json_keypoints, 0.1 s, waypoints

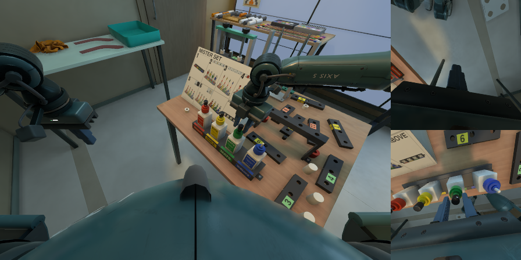R 428 -164 182, 2 2 -100, -76 -65 -3, 30. L 334 303 232, 1 0 -100, 0 100 0, 0. Base. Head 0 50. Camera 106 0 547, 64 0 -77, 0 -100 0
{"right": {"points": [426.3, -166.1, 302.2, 447.5, -147.7, 182.9, 409.4, -180.0, 181.6]}, "left": {"points": [332.6, 302.5, 352.0, 333.6, 312.9, 232.0, 333.6, 292.9, 232.0]}, "base": [0.0, 0.0, 0.000], "head": [0.001, 0.873]}

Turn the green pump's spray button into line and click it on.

{"right": {"points": [425.1, -166.1, 302.2, 449.7, -152.0, 182.9, 405.7, -175.7, 181.5]}, "left": {"points": [333.0, 302.4, 351.9, 334.1, 312.3, 231.9, 333.8, 292.1, 231.9]}, "base": [-0.1, 0.6, 0.001], "head": [0.002, 0.861]}
